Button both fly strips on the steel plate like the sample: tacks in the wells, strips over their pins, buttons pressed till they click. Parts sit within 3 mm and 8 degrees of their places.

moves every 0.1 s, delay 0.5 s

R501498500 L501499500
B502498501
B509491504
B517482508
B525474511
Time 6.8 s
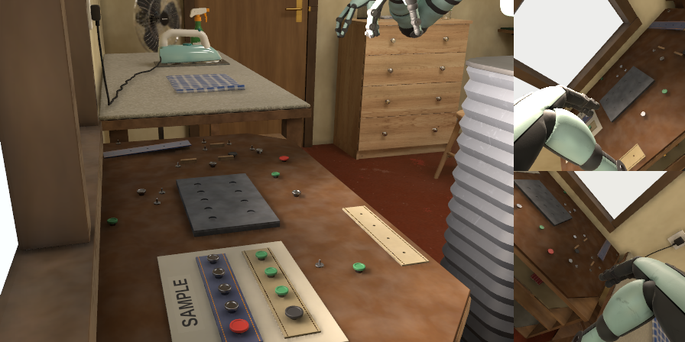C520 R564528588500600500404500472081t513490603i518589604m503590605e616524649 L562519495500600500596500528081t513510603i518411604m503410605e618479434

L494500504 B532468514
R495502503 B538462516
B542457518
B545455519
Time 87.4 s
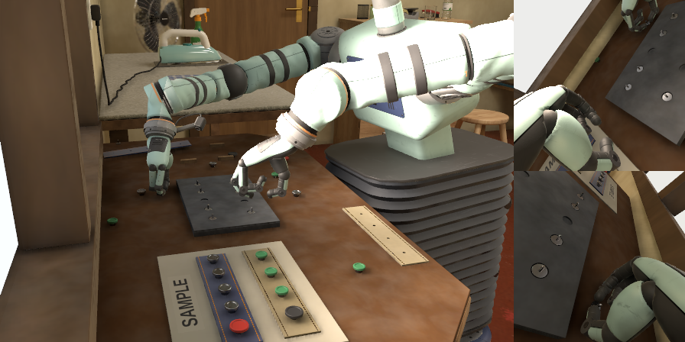C520 R451599491500600500492500400003t514526590i515548592m505537562e482557581 L501581440500600500600500500011t515477590i515444592m505463562e595517434

R520482488500506500500
R529485481500508500500m500500498
R535490476500510499500
R534496477499510499500
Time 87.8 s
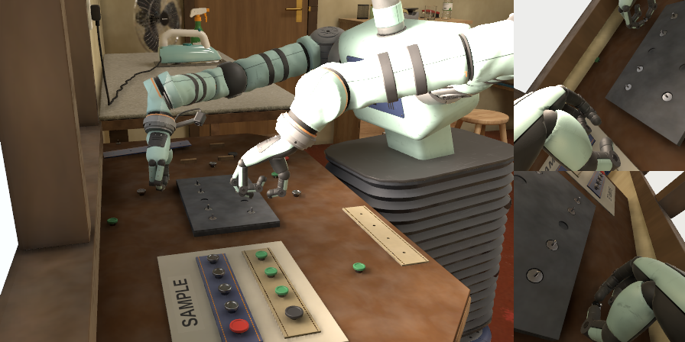C520 R451596491500600500492500400003t515526590i516548592m505537559e482555581 L501581440500600500600500500011t515477590i515444592m505463562e595517434

R529501481499510500500
R521504487500509500500
R514503492500507500500
R508500497
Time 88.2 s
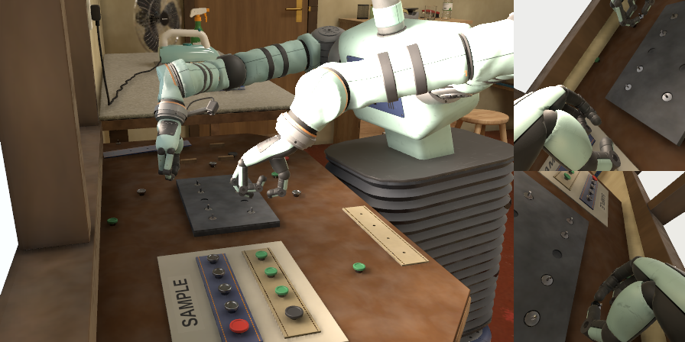C520 R461589484500600501482500402003t515527590i516548592m505537555e483550576 L501581441500600500600500500011t515477590i515444592m505463562e595517434

hold
hold
hold
hold
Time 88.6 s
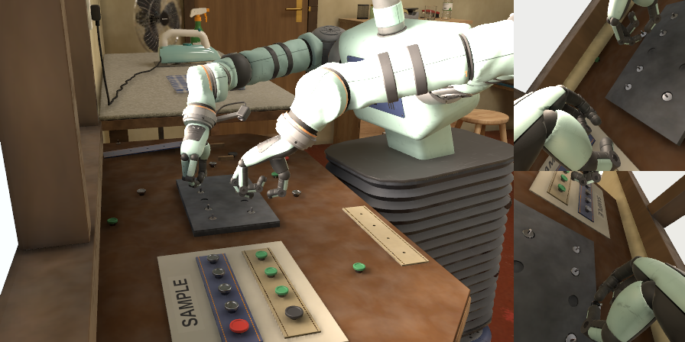C520 R471589476500600500469500405003t515527590i516548592m505537555e486549572 L501581440500600500600500500011t515477590i515444592m505463562e595517434

R502505501
R504511500
R503511500500501501500
R502508501
R502505502
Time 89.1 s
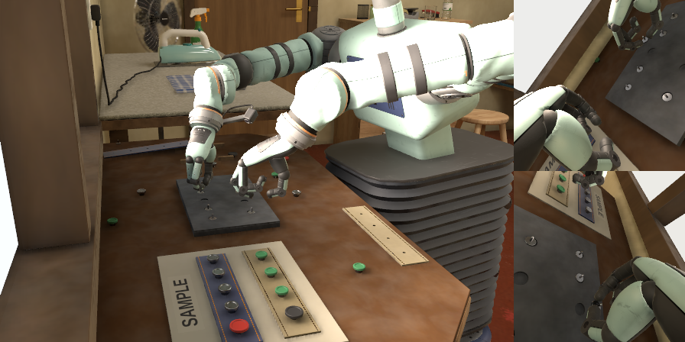C520 R473590475500600500466500406003t515527590i516548592m505537555e486549571 L501581441500600500600500500011t515477590i515444592m505463562e595517434

R501502502
hold
hold
hold
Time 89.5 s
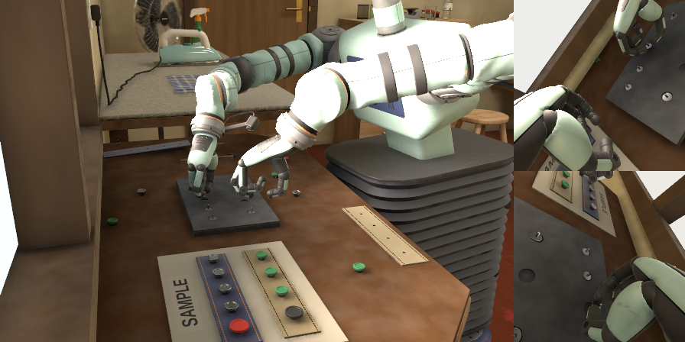C520 R474595475500600500466500406003t515527590i516548592m505537555e487552571 L501581440500600500600500500011t515477590i515444592m505463562e595517434

Rt500502499i500498499
Rt500499500i500499500
Ri500501500
Rt500498500i500502500
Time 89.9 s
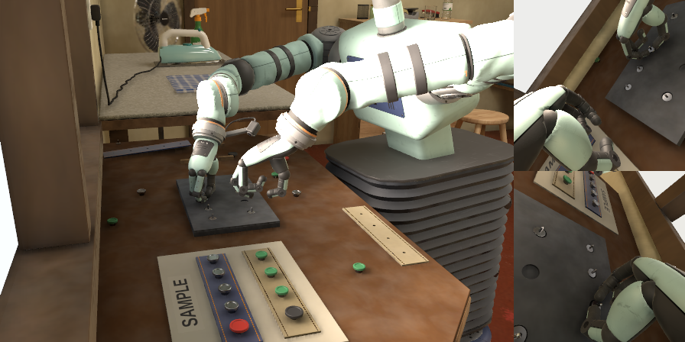C520 R474596475500600500466500406003t515527590i516548592m505537555e487552571 L501581440500600500600500500011t515477590i515444592m505463562e595517434

Rt500497500i500505500m500500501
Rt500496500i499507500m500500504
Rt500498500i499506500m500500505
Rm500500505
R501496501
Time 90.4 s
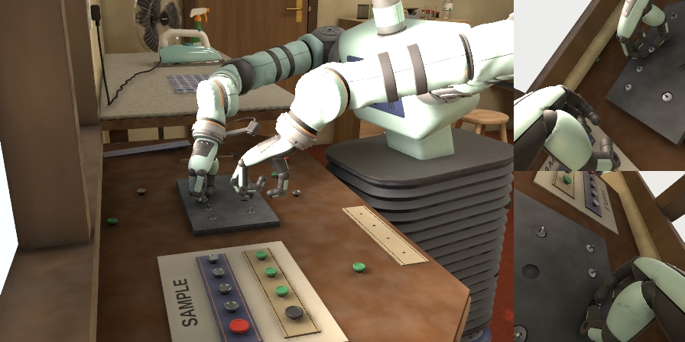C520 R474596475499600500466500406004t515526590i516548592m505537555e487552571 L501581440500600500600500500011t515477590i515444592m505463562e595517434

R501492501m500500502
R501491502
R501492502m500500501
R497490507500502500500
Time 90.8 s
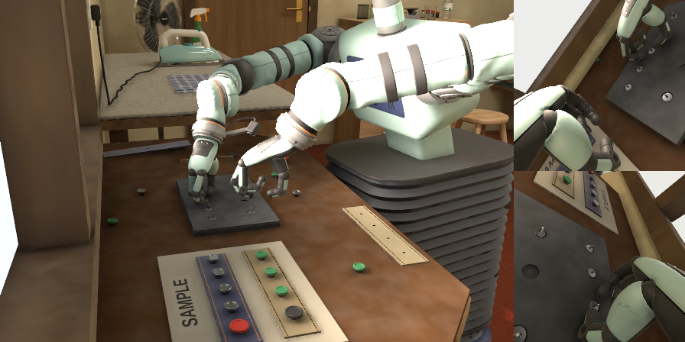C520 R474596475499600500466500406011t514522590i515555592m505537559e487552571 L501581440500600500600500500011t515477590i515444592m505463562e595517434

R490486517500505500500
R484486528499507500500
R478489538500509500500
R473492543500510499500e483495536
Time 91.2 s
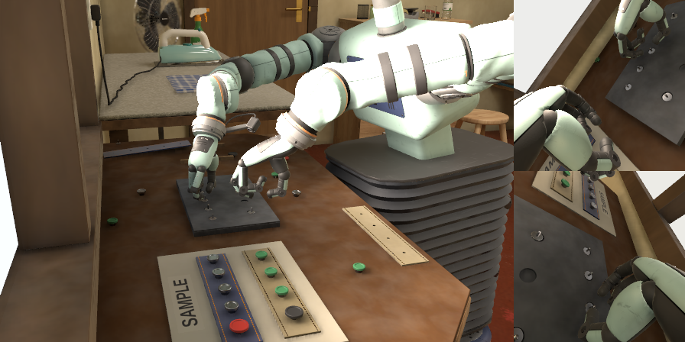C520 R474593475500600500466500406011t514523590i515556592m505537562e487551571 L501581440500600500600500500011t515477590i515444592m505463562e595517434

R472496545500510499500
R472498546500511500500
R472498546501511500500
R472498546501510500500
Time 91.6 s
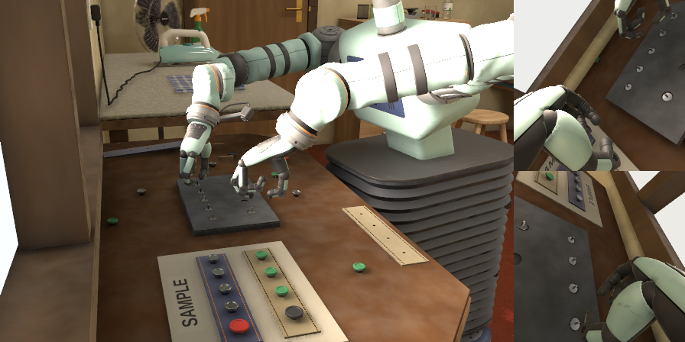C520 R467589485499600500456500410011t515523590i515556592m505537562e481549581 L501581441500600500600500500011t515477590i515444592m505463562e595517434

R472498545500510500500
R471498545500511500500
R472499545501511500500
R472499545500510500500
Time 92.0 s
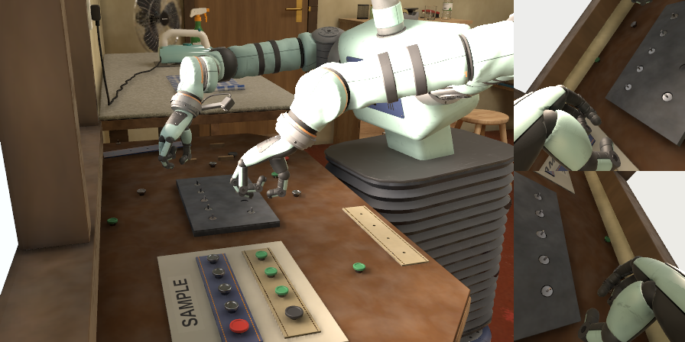C520 R456588503500600499444499417011t515523590i515556592m505537562e476548594 L501581440500600500600500500011t515477590i515444592m505463562e595518434

R472499545500510500500
R472498545501511500500
R472498545501511500500
R472499545500510500500e505495522
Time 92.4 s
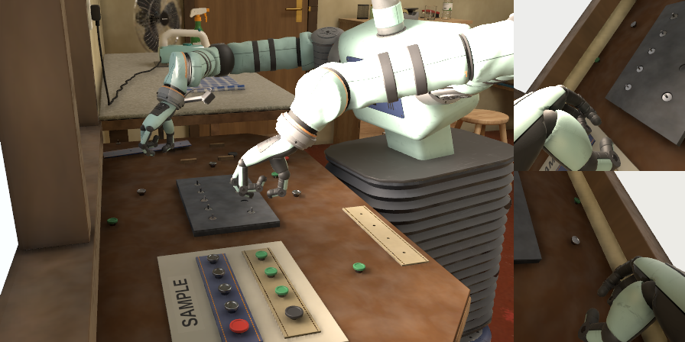C520 R443588522500600500431499427011t515523590i515556592m505537562e474547611 L501581441500600500600500500011t515477590i515444592m505463562e595518434

R472499545500510500500
R472499545500511500500
R472501544500511500500
R474504541500510501500
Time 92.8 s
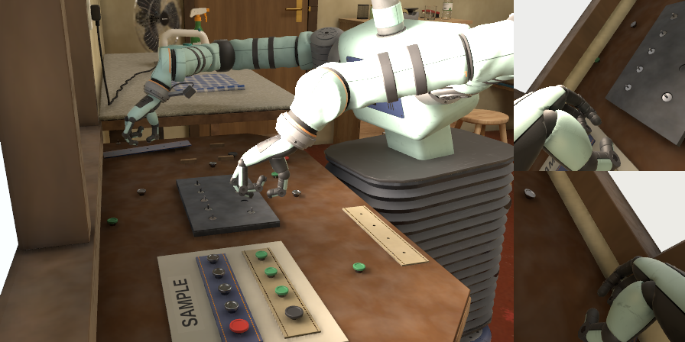C520 R430588542500600500420500439011t515523590i515556592m505537562e475546625 L501581441500600500600500500011t515477590i515444592m505463562e595518434

R478507536500510501500
R483507528501510500500
R489505519501509500500
R494502511500506501500
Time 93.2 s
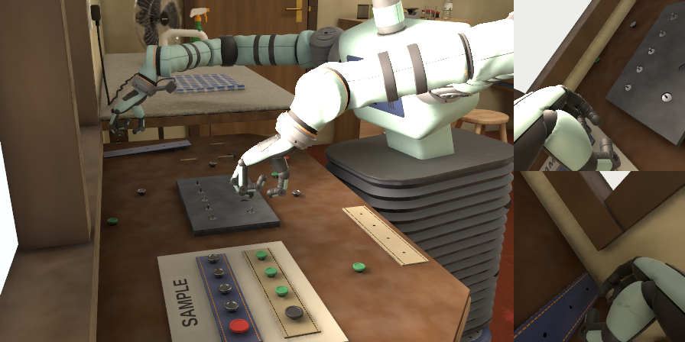C520 R417588561500600500412500453011t515523590i515556592m505537562e477544635 L501581441500600500600500500011t515477590i515444592m505463562e595517434

hold
hold
hold
hold
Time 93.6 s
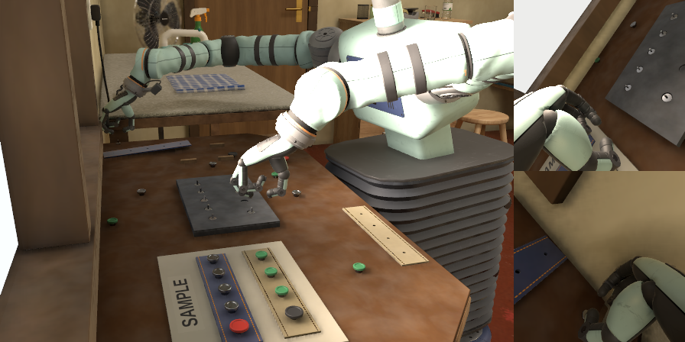C520 R407592576500600500406500467011t515523590i515556592m505537562e479545640 L501581441500600500600500500011t515477590i515444592m505463562e595517434

hold
R501499499
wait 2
R501498500
hold
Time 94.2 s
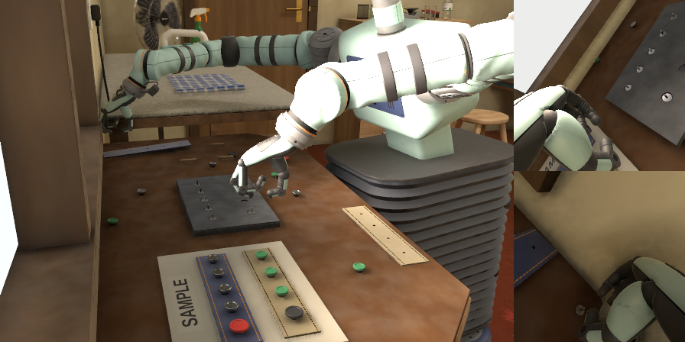C520 R406592577499600500405499470011t515523590i515556592m505537562e479545640 L501581441500600500600500500011t515477590i515444592m505463562e595517434

R501499500
R502505500500500499500
R503512500
R502513500
R502510501
R501506501
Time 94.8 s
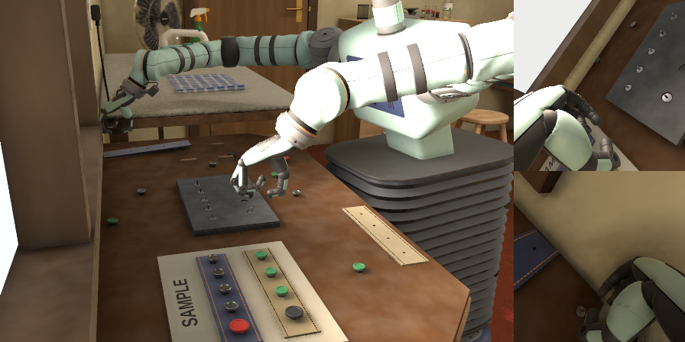C520 R406592577499600500405499470011t515523590i515556592m505537562e479545640 L501581441500600500600500500011t515477590i515444592m505463562e595517434

R501503500
R501501500
hold
hold
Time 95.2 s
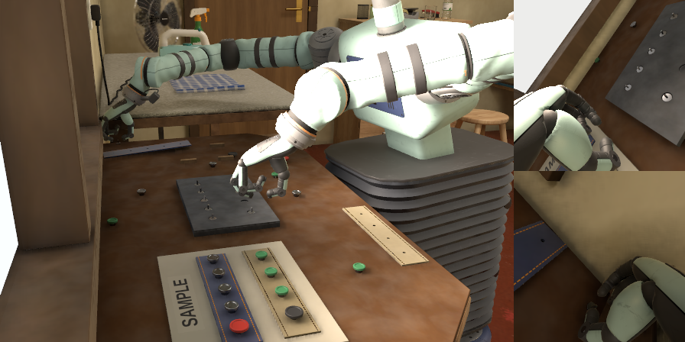C520 R407597577500600500405500470011t515523590i515556592m505537562e479547639 L501581441500600500600500500011t515477590i515444592m505463562e595517434

hold
hold
R501499501
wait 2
Rt500505500i500495500
hold
Ri500495500
Ri500495500
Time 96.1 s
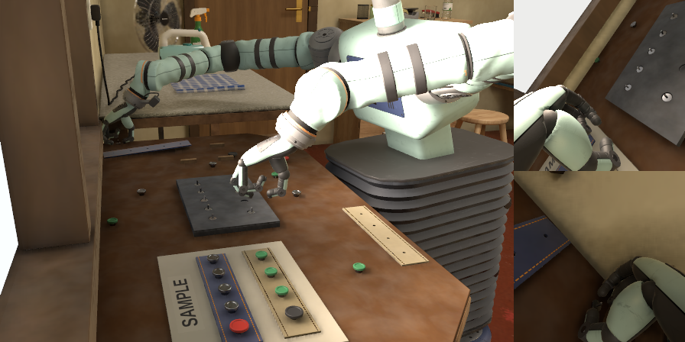C520 R407599577500600500405500470011t515523590i515556591m505537562e479548639 L501581441500600500600500500011t515477590i515444592m505463562e595517434

Rt500501500i500495500
Rt500501500i501495500
Rt500499500i500499500
Rt500502498i500498498m500500499
R502497501m500500497
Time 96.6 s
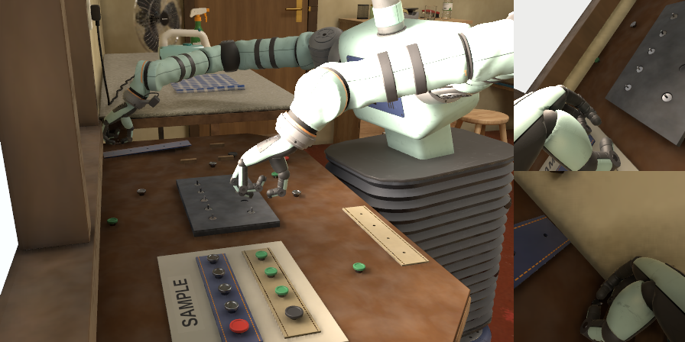C520 R407599577500600500405500470004t515527590i515551591m505537562e479548639 L501581441500600500600500500011t515477590i515444592m505463562e595517434

R501493501t501505498i501496498
R501487500i501496499m500500497
R501482500t501504499m500500497
R505480496500499500500
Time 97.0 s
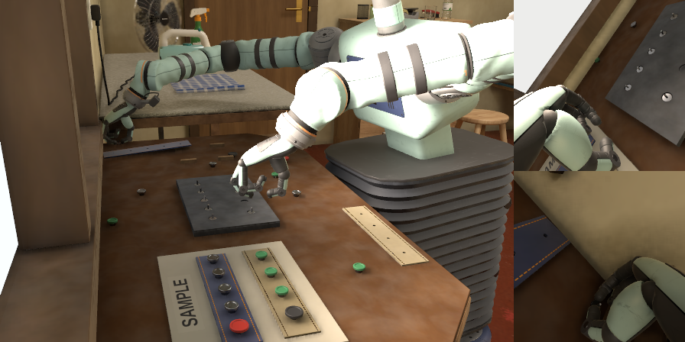C520 R407599577500600500405500470003t514527590i515548592m505537562e479548639 L501581441500600500600500500011t515477590i515444592m505463562e595517434

R513481486500496500500m500500497
R521485476500495500500e497493493
R528488467500494500500
R532491462500493500500
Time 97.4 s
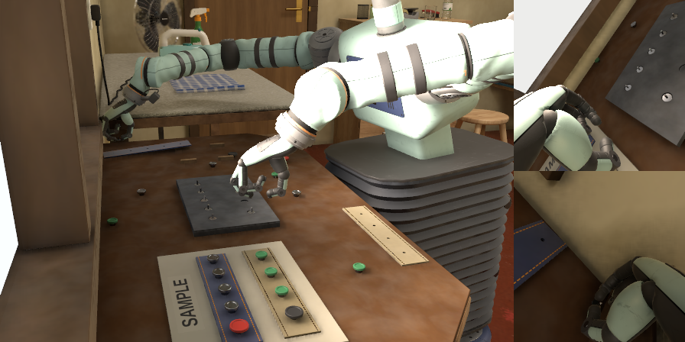C520 R407596577500600500405500470003t515527590i516548592m506537559e479547640 L501581441500600500600500500011t515477590i515444592m505463562e595517434

R534495461500493500500
R535498460500493500500
R534498460500493500500
R534498460500493499500
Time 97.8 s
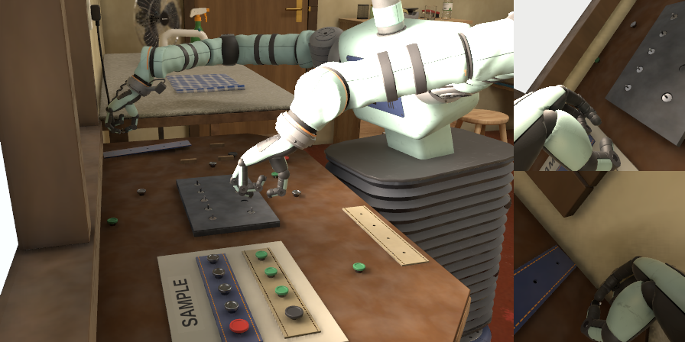C520 R413589569500600500406500465003t515527590i516548592m506537555e479544639 L501581441500600500600500500011t515477590i515444592m505463562e595517434

R534499460499493499500
R534499460499493500500
R534498460500493500500e496501469
R534498460500493500500
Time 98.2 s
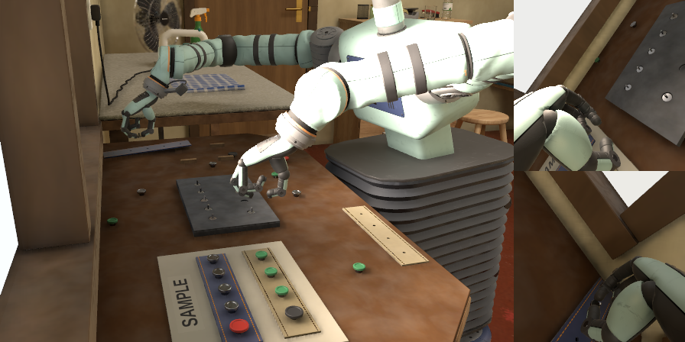C520 R428588551500600501411500455003t515527590i516548592m506537555e477544633 L501581441500600500600500500011t515477590i515444592m505463562e595517434

R534498461500493500500
R534499461500493500500
R534498460499493499500
R534498461499493499500
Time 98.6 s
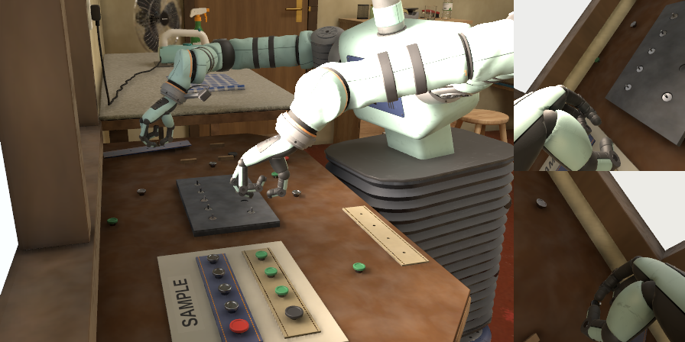C520 R443588533500600500416500446003t515527590i516548592m506537555e474545622 L501581441500600500600500500011t515477590i515444592m505463562e595517434

R534499461499493500500
R534498461500493500500
R534498461500493500500
R534498461499493500500
